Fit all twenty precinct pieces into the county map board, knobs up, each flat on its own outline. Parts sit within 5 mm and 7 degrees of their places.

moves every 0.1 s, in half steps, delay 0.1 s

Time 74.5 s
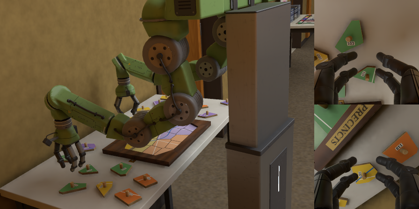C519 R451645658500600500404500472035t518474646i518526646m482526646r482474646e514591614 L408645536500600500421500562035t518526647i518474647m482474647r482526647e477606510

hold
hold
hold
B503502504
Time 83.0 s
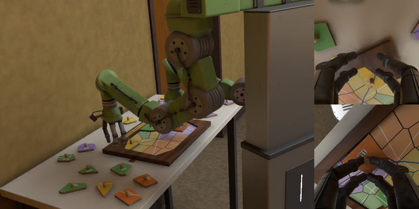C519 R509642606500600500405500467007t518489647i518513647m482506645r482494645e576604576 L443645579500600500448500585035t518526647i518474647m482474647r482526647e499606531

hold
hold
hold
hold
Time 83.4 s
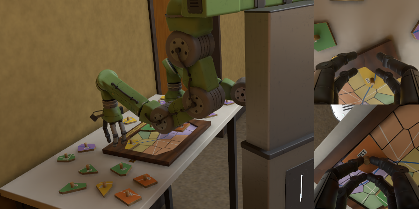C519 R510641605500600500405500467007t518489647i518513647m482506645r482494645e576604576 L444645579500600500448500585035t518526647i518474647m482474647r482526647e499606531

L498498494500498500500t500498499i500503499m500502499r500498499
L493498485500492500500t500494499i500508498m500508498r500492498
R503498498501502502500e498502501 L481498466500480500500t500498500i500502500m500503500r500497500e499490488
R503498498e500504500 L467498444500468500500t500498500i500503500m500503500r500497500e497486482
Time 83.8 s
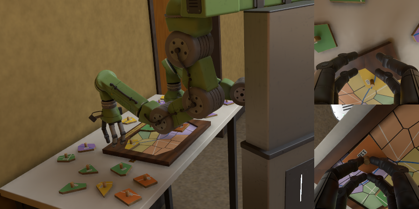C519 R509642606500600500405500468007t518489647i518513647m482506645r482494645e576604575 L442645577500600500444500583027t518522646i518479646m482478646r482522646e499605530

R503498498500502503500 L451498427500458500500t500501501i500498501m500498501r500501501e488492479
R503500498500504503500 L438498414500450500500t500501500
R504504499501504502500 L437498405498444501500m500499500r500501500
R503510500501502502500 L440500400498444501500i500499500
